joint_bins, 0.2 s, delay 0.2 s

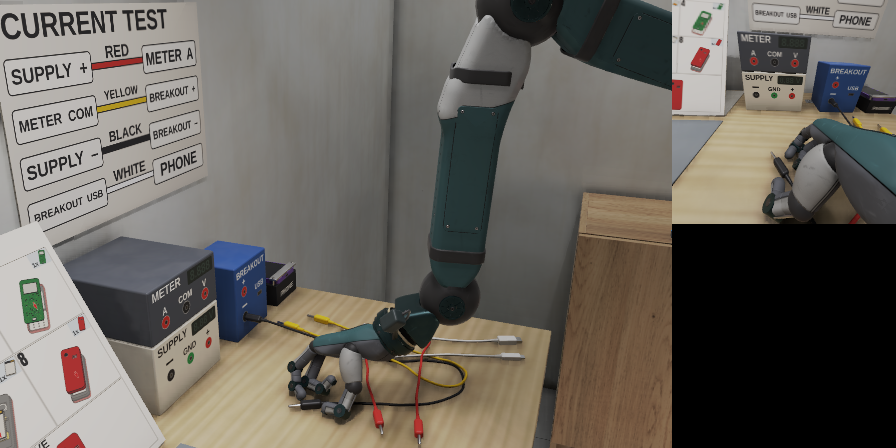R joints -19 61 115 -47 52, 566 210 818, 21 57 -80, 94 -34 0, 19, tips 17 23 106, 17 71 108, 6 44 74. Torso joints 714. Base. Camera 256 855 1330, 37 -87 -33, -92 -39 0

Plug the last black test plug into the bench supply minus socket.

128 128 128 128 128 31 128 130 128 128 126 128 128 128 128 128 128 128 128
